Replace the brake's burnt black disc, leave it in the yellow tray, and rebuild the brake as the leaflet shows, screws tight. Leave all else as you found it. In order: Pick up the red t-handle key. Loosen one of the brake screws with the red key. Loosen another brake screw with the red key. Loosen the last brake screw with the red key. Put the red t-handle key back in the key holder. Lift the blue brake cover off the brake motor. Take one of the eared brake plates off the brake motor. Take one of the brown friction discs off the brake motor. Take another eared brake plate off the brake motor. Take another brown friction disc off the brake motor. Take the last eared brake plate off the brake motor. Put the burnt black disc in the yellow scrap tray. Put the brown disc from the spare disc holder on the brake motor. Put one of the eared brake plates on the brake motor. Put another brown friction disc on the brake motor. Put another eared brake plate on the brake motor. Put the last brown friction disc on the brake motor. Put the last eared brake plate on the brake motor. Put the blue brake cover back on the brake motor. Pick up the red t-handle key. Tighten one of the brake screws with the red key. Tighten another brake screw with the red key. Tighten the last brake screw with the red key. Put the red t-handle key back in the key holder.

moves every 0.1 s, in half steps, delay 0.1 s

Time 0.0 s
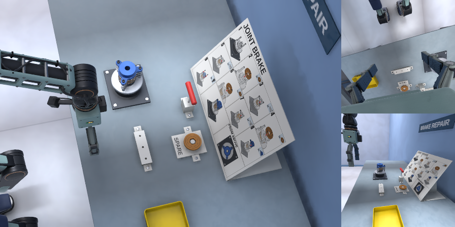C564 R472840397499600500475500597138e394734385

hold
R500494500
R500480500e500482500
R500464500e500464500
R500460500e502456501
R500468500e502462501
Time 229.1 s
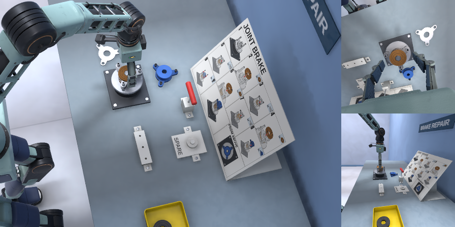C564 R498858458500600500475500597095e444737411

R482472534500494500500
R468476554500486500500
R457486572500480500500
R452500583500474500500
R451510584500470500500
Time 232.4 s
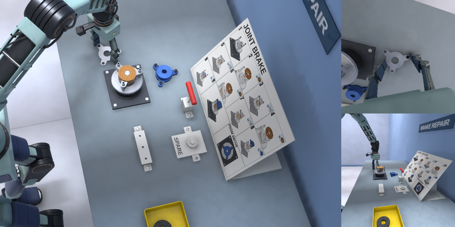C564 R478884492500600500430500572079e452755434

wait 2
R500488500
R500474500
R500450500
R501432498
R504414495
R508406488500500500500
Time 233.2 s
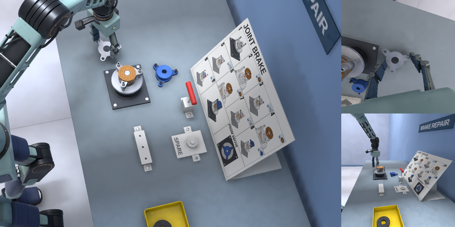C564 R478872491500600500430500572079e447747428

R520412469
R532426446
R541450427
R546472419
R552490412
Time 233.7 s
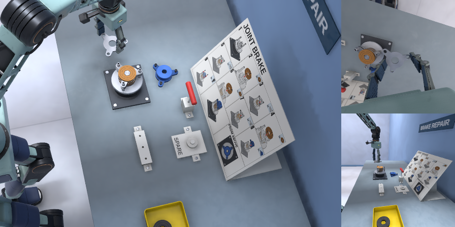C564 R484853481500600500430500572079e443739417

R549504416
R539518433
R527524454
R515524476
R505516491
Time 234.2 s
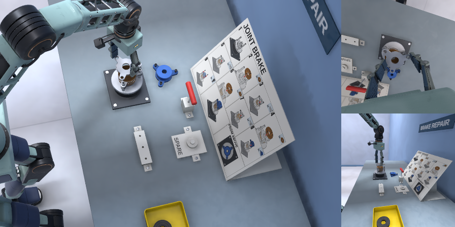C564 R496856461499600500430500572079e446738408

R501508498
hold
hold
hold
R497500501
R497502501
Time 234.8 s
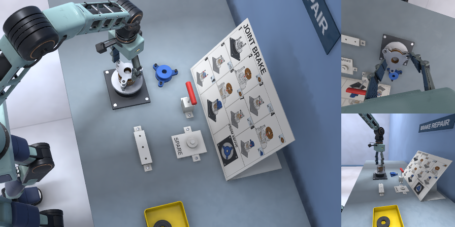C564 R496858460500600500430500572079e446738408

R497508501
R500512500
R500508500
hold
hold
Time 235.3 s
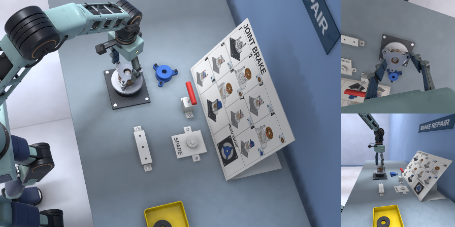C564 R496859460500600500430500571079e447738409

R499502502
R499504502500500500500
hold
hold
hold
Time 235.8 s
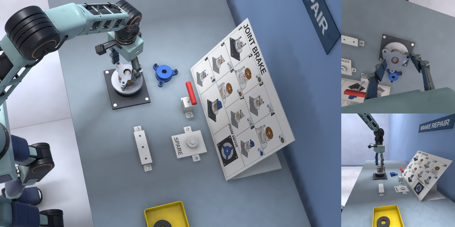C564 R496860460500600500430500571079e447739409

R499502502500500500513
hold
hold
hold
R501498498
hold
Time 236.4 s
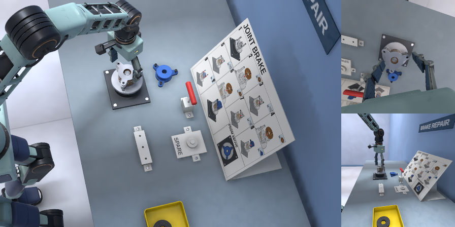C564 R496860461500600500430500571092e447739409

R500492500
R500480500
R509470503502504501500
R526470509502510501500
R550482516500518500500
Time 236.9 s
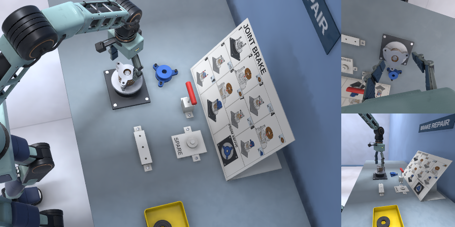C564 R497855461500600501431500573092e446738408

R572504524499526502500
R585524528499532502500
R587538529500536500500
R581546529501538498500
R573554526501536498500
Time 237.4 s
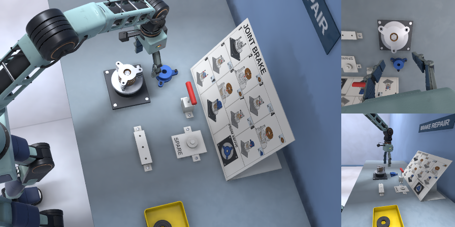C564 R516858467499600500451500587092e457749415

R560556521501530498500e543564528
R540552514501522496500e530548517
R519536507501514496500
R508518503
hold
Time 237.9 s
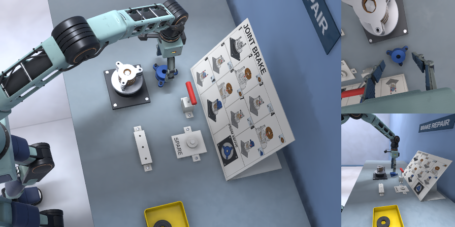C564 R529871471499600500474500597092e467764422

hold
hold
R500518500500500500475
R500536500
R500542500
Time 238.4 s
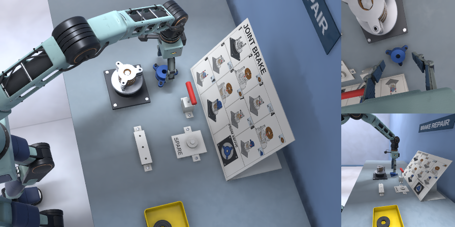C564 R529873472500600500474500597092e468765423

R500534500
R500524500
R500516500
hold
R500502500
